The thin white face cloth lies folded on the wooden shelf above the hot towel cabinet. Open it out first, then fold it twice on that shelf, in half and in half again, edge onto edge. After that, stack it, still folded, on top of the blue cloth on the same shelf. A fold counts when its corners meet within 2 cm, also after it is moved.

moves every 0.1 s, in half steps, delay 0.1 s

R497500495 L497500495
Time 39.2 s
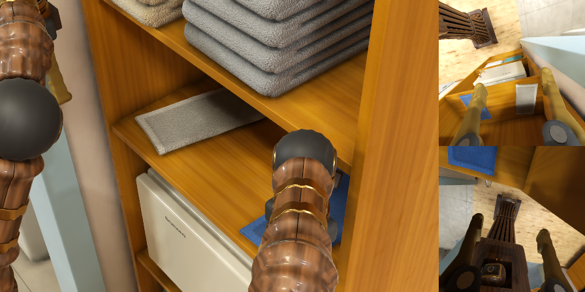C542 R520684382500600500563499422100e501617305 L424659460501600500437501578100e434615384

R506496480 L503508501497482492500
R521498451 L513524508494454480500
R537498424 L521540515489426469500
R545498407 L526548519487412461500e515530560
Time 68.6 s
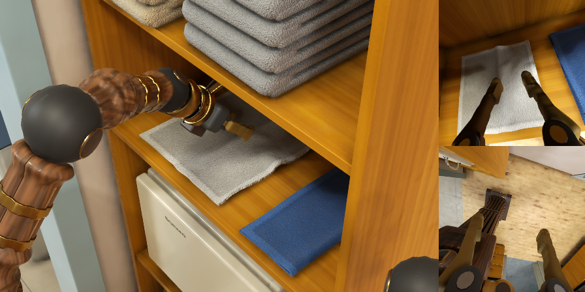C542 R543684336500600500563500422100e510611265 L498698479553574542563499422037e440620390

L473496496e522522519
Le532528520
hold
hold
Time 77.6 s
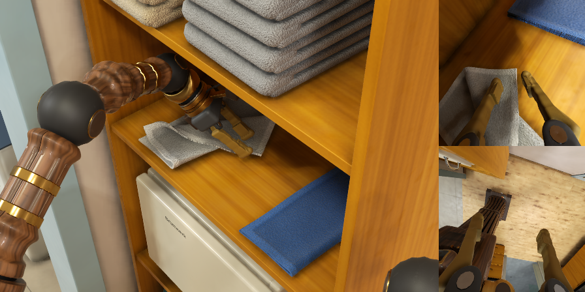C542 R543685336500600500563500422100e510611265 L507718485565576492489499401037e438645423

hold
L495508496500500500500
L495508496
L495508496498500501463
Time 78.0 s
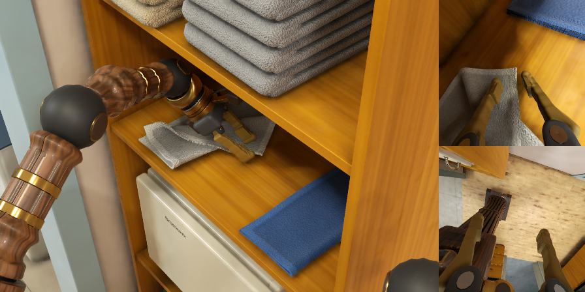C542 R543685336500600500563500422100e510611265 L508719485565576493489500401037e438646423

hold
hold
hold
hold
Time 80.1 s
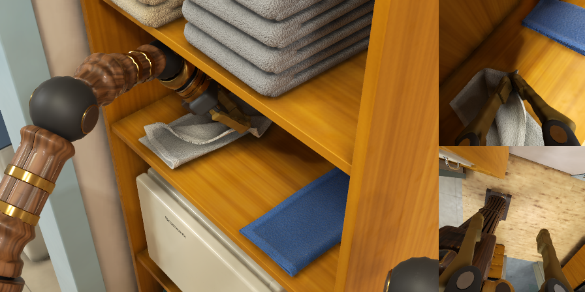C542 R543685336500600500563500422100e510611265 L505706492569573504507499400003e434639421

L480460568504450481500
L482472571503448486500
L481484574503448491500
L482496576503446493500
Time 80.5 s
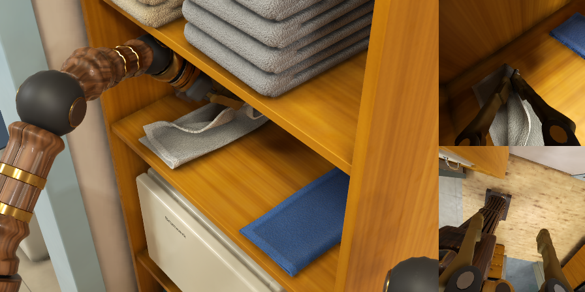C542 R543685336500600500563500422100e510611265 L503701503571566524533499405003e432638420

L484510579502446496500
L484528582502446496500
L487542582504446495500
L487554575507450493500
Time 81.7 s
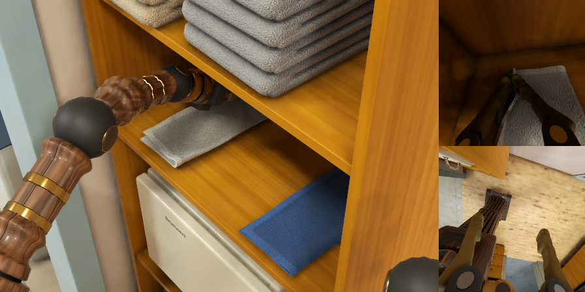C542 R543685336500600500563500422100e510611265 L502717529554558561575499434002e440655427

hold
L478498502502498499538
L470494510
L465492516
L461490518
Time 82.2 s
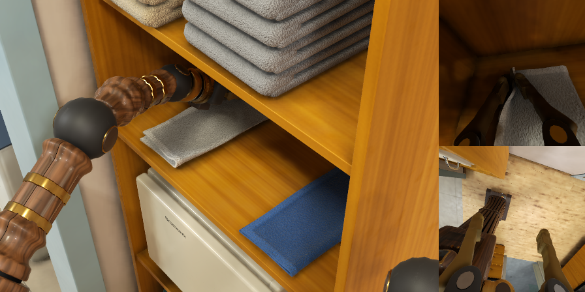C542 R543685336500600500563500422100e510611265 L502716530554557561575500434022e440656428

L456482524502498496500
L452468526
L458446505502502499500
L468428476499506503500
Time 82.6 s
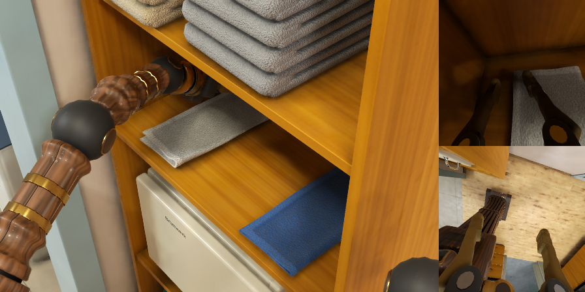C542 R543685336500600500563500422100e510611265 L497713535555557562575499434040e437658430

L468426432494516506497e506458477
L460436395492526510500e495428463
L450450368490534511500e483416456
L446458357489538512500e474420452
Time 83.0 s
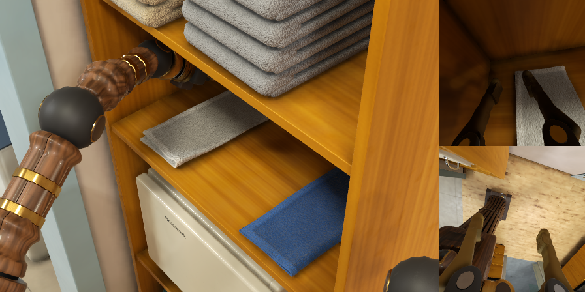C542 R543685336500600500563500422100e510611265 L493703526558560555569500427040e433642423

L443464353489540512500e474430452
L449466359490538514500e481444455
L462474393492528510500e498470471
L476484437494518506500
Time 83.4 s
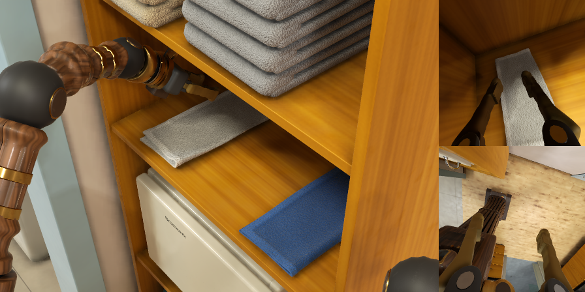C542 R543685336500600499563500422100e510612265 L486698504563567539553500415037e424627413

L487494473
hold
hold
hold
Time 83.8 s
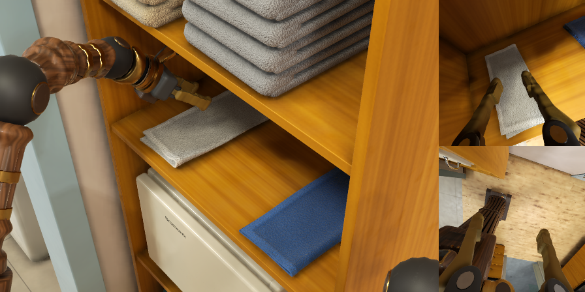C542 R543685336500600500563500422100e510612265 L484697499564568534548499412037e423625412

hold
hold
hold
L504520507501512494521
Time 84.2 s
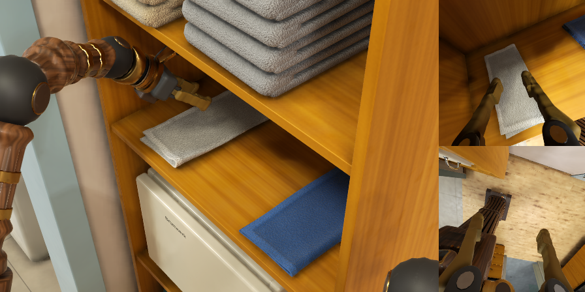C542 R543685336500600500563500422100e510612265 L484697499564569534548499412037e423625412

L514538515503526491540
L520556523505538485539
L517562527506542484540
L515560524507542481500
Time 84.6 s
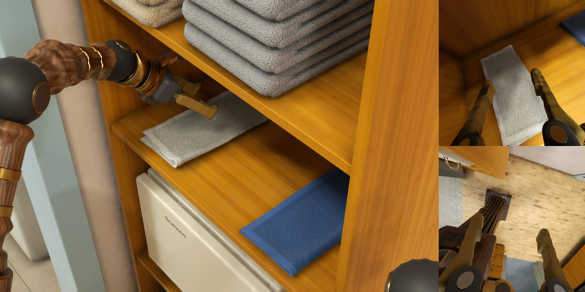C542 R543685336500600500563500422100e510612265 L487701501570566527538498407080e421631418

L511556517506538484500
L507550510504526488500
L502546506503514493500
L499542503
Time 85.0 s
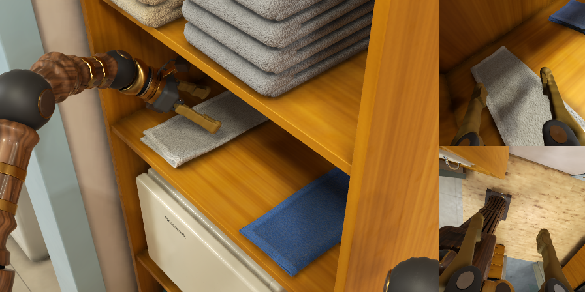C542 R543685336500600500563500422100e510612265 L490712505580559512516499401100e418647431

L497536499
L495524496
hold
L492504495
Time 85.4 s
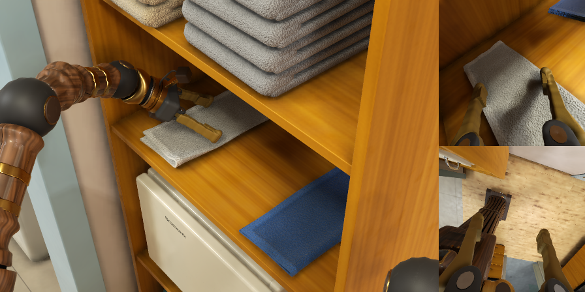C542 R543685336500600500563500422100e510612265 L490717506581558511515499401100e418650433

hold
hold
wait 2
Le517542515
Le503544519
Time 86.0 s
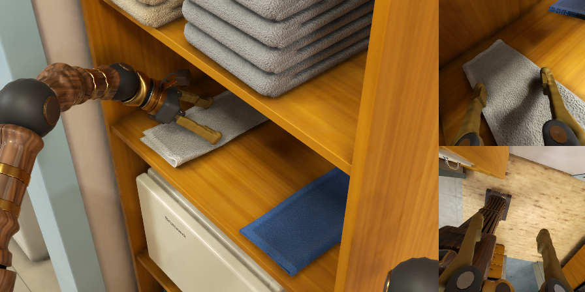C542 R543685336500600500563500422100e510612265 L490718506581558511515499401100e418650433

Le495548522
L495498496500492500500e493538519
L502498492500476500500e498516508
L507498488500462500500
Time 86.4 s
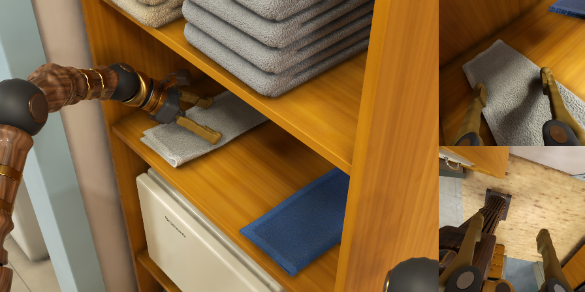C542 R543685336500600500563500422100e510611265 L491718506581558513516499401100e411651434

L511498484500450500500
L510500482500446500500
L508500483498446501500
L504504483498446501500
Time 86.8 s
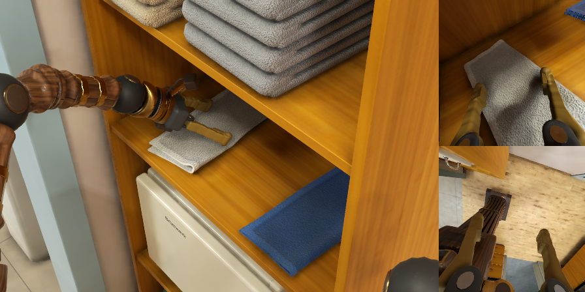C542 R543685336500600500563500422100e510611265 L493718504575557532540500408100e406646432

L501504483498446501500
L497506481499446503500
L495504482499444503500
L495502482498446501500
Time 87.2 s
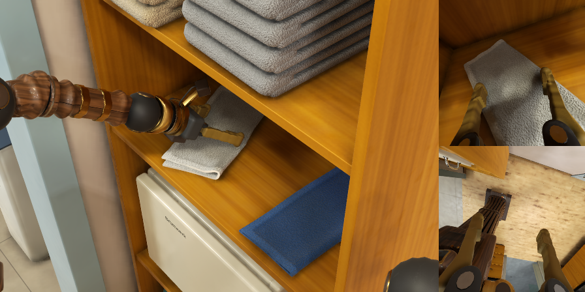C542 R543685336500600500563500422100e510611265 L495718502563558552564499423100e400649434

L496502483500446500500
L496502483500446500500
L494502483501446502500
L491502482500446500500
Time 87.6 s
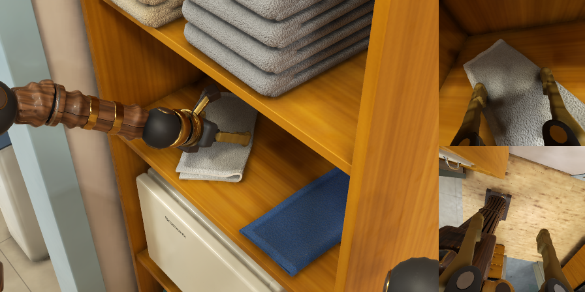C542 R543685336500600500563500422100e510611265 L495718499545558568583499445100e405650434

L489502483500446500500
L488500482500446500500
L486502483501444502500
L484500482500444500500
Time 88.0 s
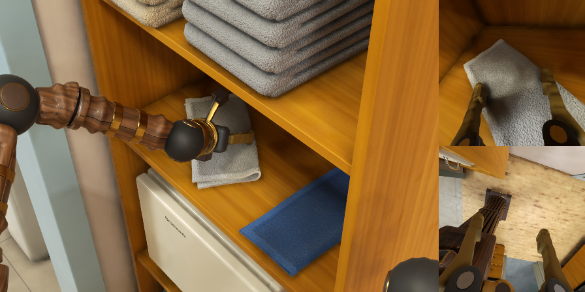C542 R543685336500600500563500422100e510611265 L495718497525558578596499471100e415647432

L482502483498446501500
L481500481498446501500
L479502483498446501500
L482500483500452500500
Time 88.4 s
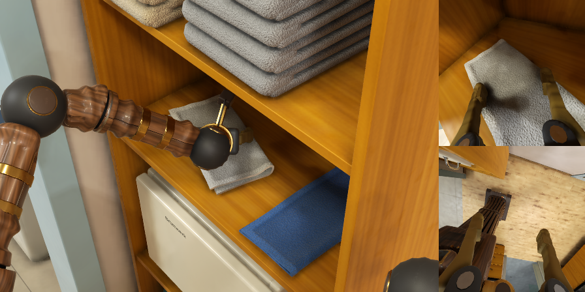C542 R543685336500600500563500422100e510611265 L492718495501558581600499499100e426647429

L487500487
hold
hold
hold
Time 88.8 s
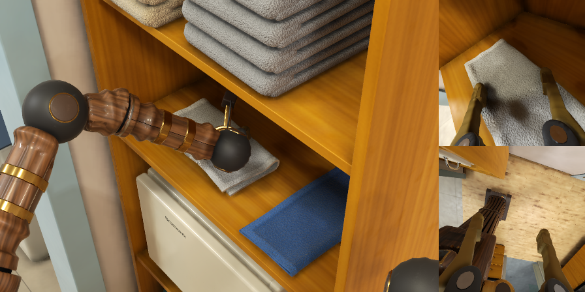C542 R543685336500600500563500422100e510611265 L491718493487558581599499516100e430648428

L494500499500498500500
hold
hold
L496500498
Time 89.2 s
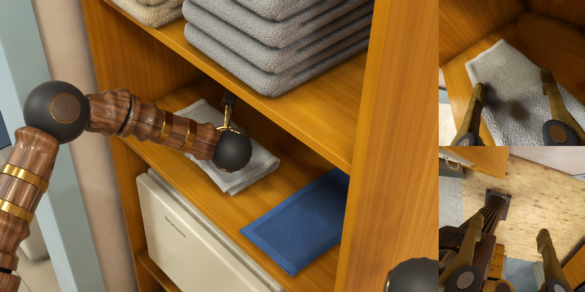C542 R543685336500600500563500422100e510611265 L491718493486558580599499517100e430648428

L496490498498508501500
L499466498497522502500
L500448496495536503492e476486499
L500444488494546502500e461480502
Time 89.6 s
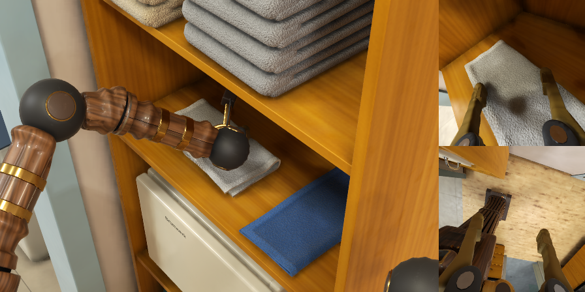C542 R543685336500600500563500422100e510612265 L491715493493559580600501509098e426645428

L499454479492550503489
L498464475493552504500
L499472472493552504493
L498476471493552504500
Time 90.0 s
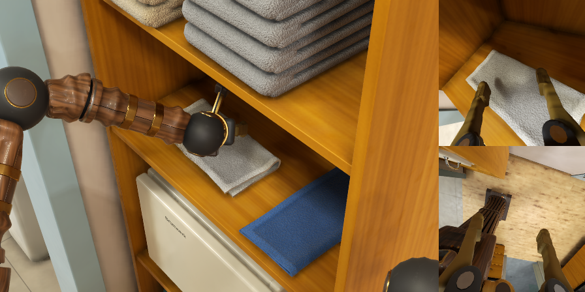C542 R543685336500600500563500422100e510611265 L492709491511562578599502484084e417641428

L497478469491552504494
L495478467491552504500
L495478467491552504493
L495478467492552503500
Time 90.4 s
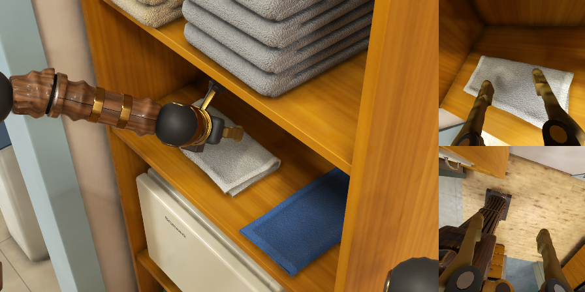C542 R543685336500600500563500422100e510611265 L492706486531566569590503457071e404641429

L494476468493552504493
L494476468493552504500
L494476466492552505493
L494478466491552504500
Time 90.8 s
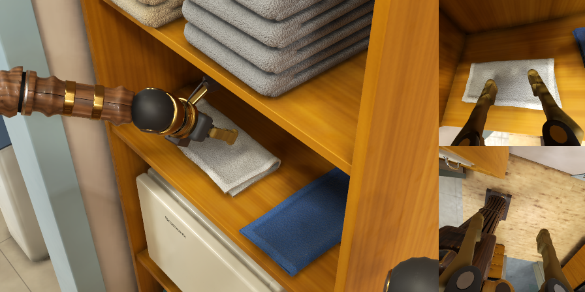C542 R543685336500600500563500422100e510611265 L492702481548570553572502431053e390644430

L494476466492552503493
L493478467492552503500
L493478471494544502500
L493486478497530502500
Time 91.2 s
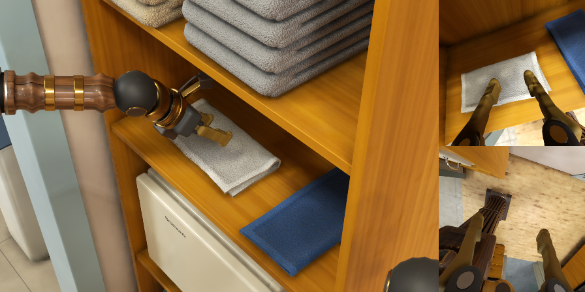C542 R543685336500600500563500422100e510611265 L492699476559573535551500414046e383649431

hold
hold
hold
hold
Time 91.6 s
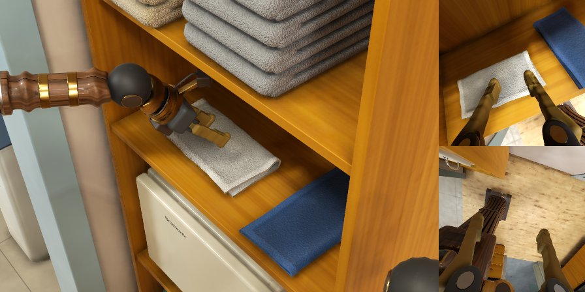C542 R543685336500600500563500422100e510611265 L492698475561573530545499411046e382651432

hold
L514526481503492505500
L536554467507484510500
L553578454509478513500
L558584450511476514500
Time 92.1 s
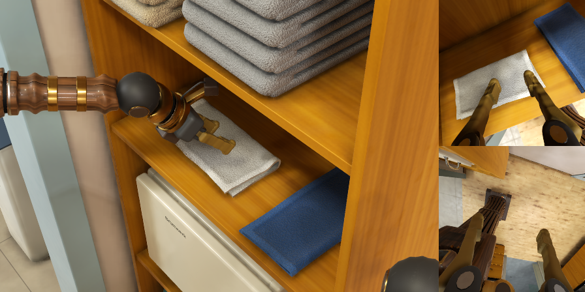C542 R543685336500600500563499422100e510611265 L495703473557574534549502413046e386648431

L548576460509482511500
L532564472506488506500
L516552487
L507544496
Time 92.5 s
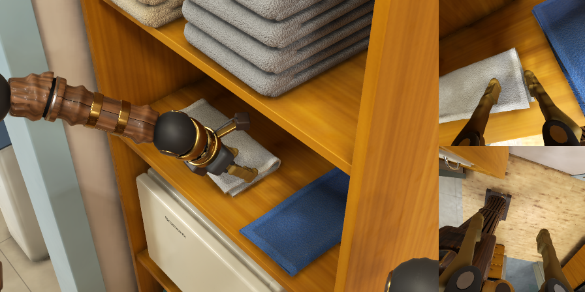C542 R543685336500600500563500422100e510611265 L504714467549576543557509418046e403641429

L502530499
L499516498
hold
hold
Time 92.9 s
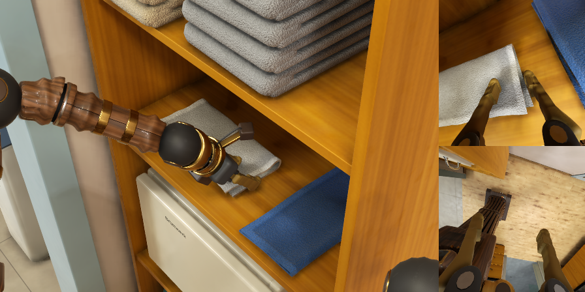C542 R543685336500600500563500422100e510611265 L505719467550575543557509418046e406642430

hold
L496504498501500502490
L496504498501500502490
L494504499501498502490
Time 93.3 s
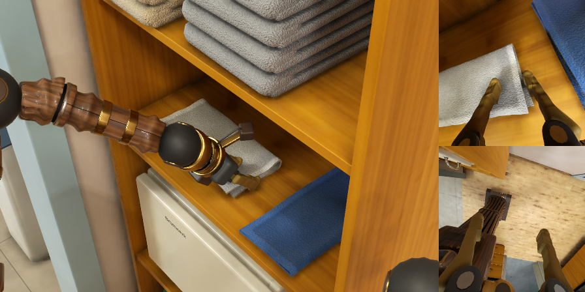C542 R543685336500600500563500422100e510611265 L505719467549575543557510418036e407642430

L494504499500498500490
L493504497498500501490
L493504497498500501490
L495504496498500501490
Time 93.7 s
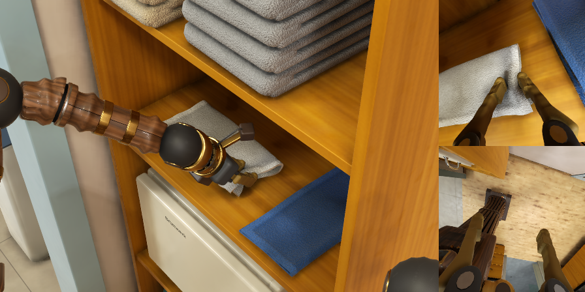C542 R543685336500600500563500422100e510611265 L505719468549576543557510419016e407642430

L495504496500500500492
L495502496500500500493
hold
hold
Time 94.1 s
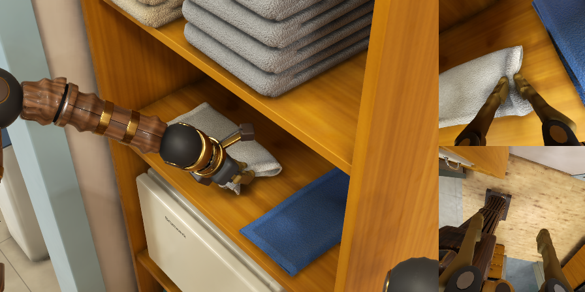C542 R543685336500600500563500422100e510611265 L505719468549575544557510418008e407642430

hold
hold
hold
hold
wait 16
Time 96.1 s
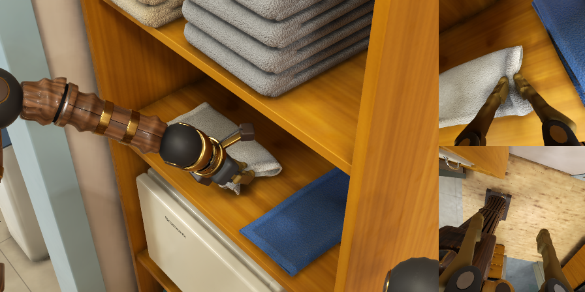C542 R543685336500600500563500422100e510611265 L505719468549575544557510418008e407642430

hold
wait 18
L493500497
L493490500
L491476501
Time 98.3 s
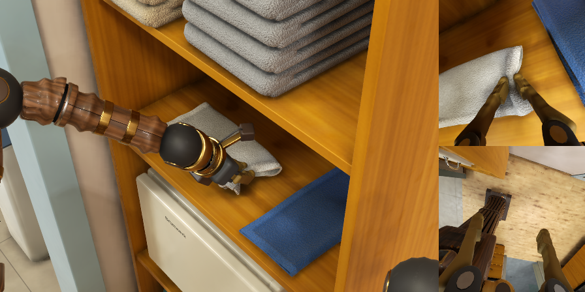C542 R543685336500600500563500422100e510611265 L505719468549575544557510418008e407642430

L489464505
L489458505
L489466502
hold
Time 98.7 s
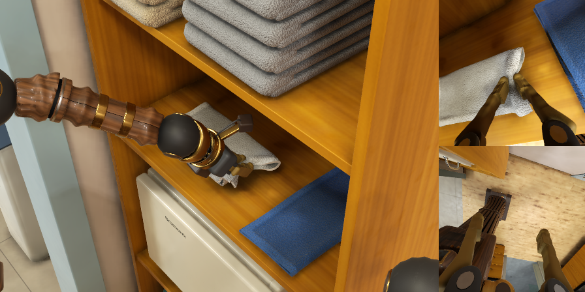C542 R543685336500600500563500422100e510611265 L504714469549576543557510418008e405641429

hold
hold
hold
hold
L487474509490498492500
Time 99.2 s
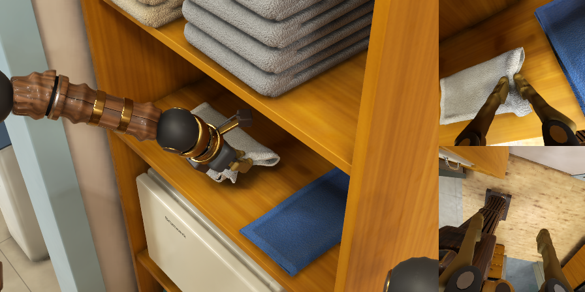C542 R543685336500600500563500422100e510611265 L504712469549576543557510418008e404640429

L477450524484496486500
L463430546486496483500
L451426560495496484500
L442436573501496487500
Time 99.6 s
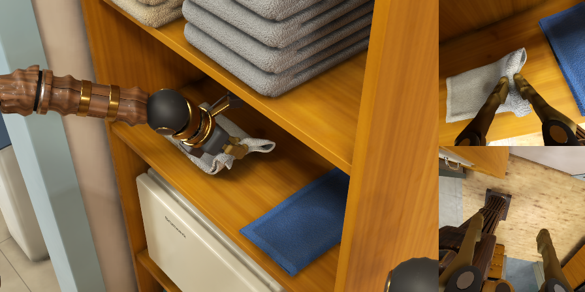C542 R543685336500600500563500422100e510611265 L501705473553575539559501419008e398642430

L438450581503494491500
L434474586503494493500
L432498587502492496500
L433524584499494503500
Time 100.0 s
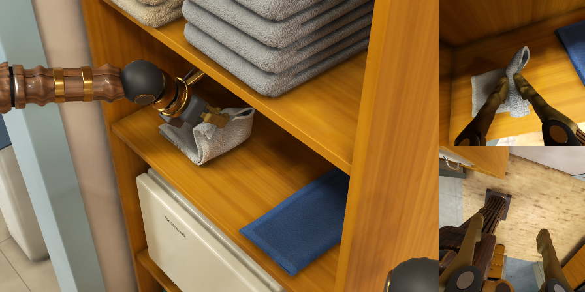C542 R543685336500600500563500422100e510611265 L492698488556571542561498421008e387649432

L436544575495494508500
L446556561495494510500
L457562547494496509500
L465560534
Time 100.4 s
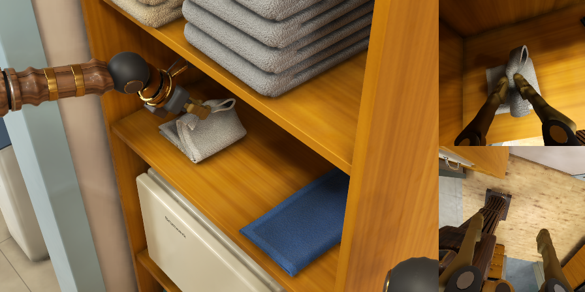C542 R543685336500600500563500422100e510611265 L484705498553574541563499422008e386653434

L474554522498498504500
L480538510
hold
hold
